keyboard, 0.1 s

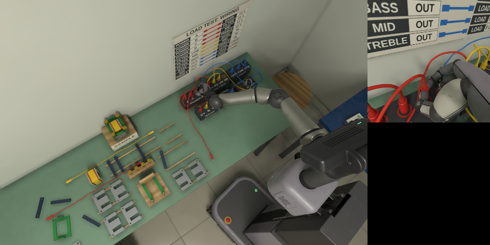R 80 1246 739, -67 71 23, 32 0 95, 2, tips 16 27 90, 16 46 93, 6 38 52, -9 37 47. Base. Camera 1329, 1 92 40, 100 -1 0

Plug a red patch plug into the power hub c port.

> d1 f2 w1 x2
